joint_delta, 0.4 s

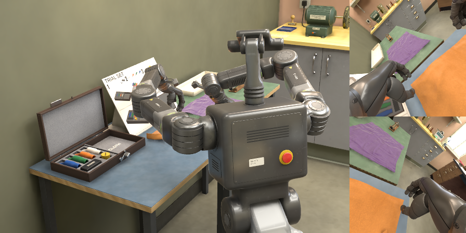R joints 118 14 -109 96 82 -102 138, 520 -89 61, 0 0 -100, 49 -87 1, 32, tips 15 23 124, 21 70 125, 4 70 125, -12 71 122, -28 73 109. L joints 100 14 -85 40 109 -64 -38, 700 73 67, -1 0 -100, -50 86 0, 32, tips 15 -23 124, 24 -70 125, 6 -70 125, -10 -40 66, -21 -39 60. Torso joints 184. Base. Camera -1264 648 862, 89 -26 -37, -29 -96 -2

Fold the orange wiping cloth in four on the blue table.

R500501500501499501499499t500500500i500500500m500500500r500500500l500500500 L493475507455503499471499t500500500i500501500m500501500r500500500l500500500
